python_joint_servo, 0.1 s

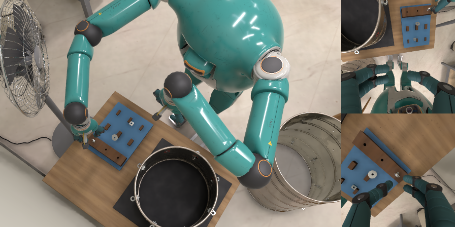R joints 92 35 -59 70 75 -93 81, 591 -88 77, 0 0 -100, 87 -50 0, 21, tips 0 -20 145, 12 19 147, -12 19 146. L joints 106 59 -51 125 -71 99 7, 357 85 276, -3 -11 -99, 6 -99 11, 33, tips 0 25 129, 12 -24 130, -12 -24 130. Torso joints 421. Base. Camera 644 344 1253, -27 -24 -93, -74 68 4
right.servo_j([1.605, 0.618, -1.035, 1.216, 1.301, -1.623, 1.409])
right.gripper.move(0.021)
right.move_thumb(0.000, -0.020, 0.145)
right.move_index(0.012, 0.019, 0.147)
right.move_middle(-0.012, 0.019, 0.146)
left.servo_j([1.841, 1.022, -0.882, 2.176, -1.236, 1.725, 0.116])
left.gripper.move(0.033)
left.move_thumb(0.000, 0.025, 0.129)
left.move_index(0.012, -0.024, 0.130)
left.move_middle(-0.012, -0.024, 0.130)
torso.move(0.421)
base.move(0.000, 0.000, 0.000)

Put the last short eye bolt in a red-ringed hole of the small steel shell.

right.servo_j([1.577, 0.603, -1.046, 1.207, 1.276, -1.593, 1.405])
right.gripper.move(0.022)
right.move_thumb(0.000, -0.020, 0.146)
right.move_middle(-0.012, 0.019, 0.147)
left.move_thumb(0.000, 0.025, 0.130)
left.move_middle(-0.012, -0.024, 0.131)
